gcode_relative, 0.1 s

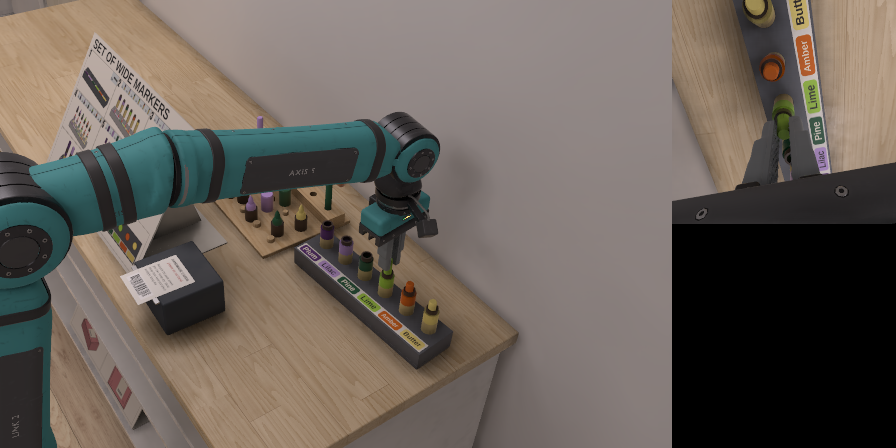R 711 -62 120, 0 0 -100, -100 -8 0, 12. Base. Camera 61 -710 971, 48 59 -65, 80 -60 5

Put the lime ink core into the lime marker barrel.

G91 G1 X-0.1 Y0.4 Z-2.4 A0.0 B0.0 C0.0 S9.1
